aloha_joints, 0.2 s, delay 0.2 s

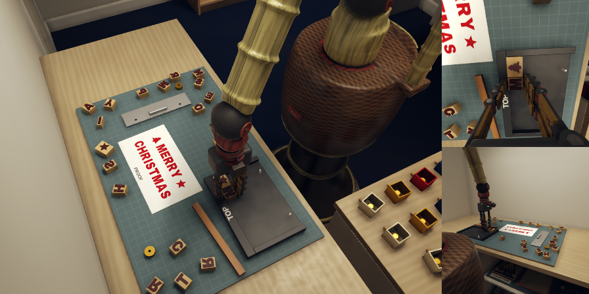R joints -17 26 28 97 0 29 -69, 553 159 52, 0 0 -100, -100 8 0, 40. Torso joints 242. Base. Camera 821 562 887, -31 -51 -80, -86 52 0
[-0.293, 0.451, 0.490, 1.691, 0.005, 0.502, -1.205, 0.31, 0.242, 0.000, 0.000, 0.000]

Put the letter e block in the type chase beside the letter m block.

[-0.276, 0.401, 0.481, 1.723, 0.013, 0.525, -1.163, 0.33, 0.242, 0.000, 0.000, 0.000]
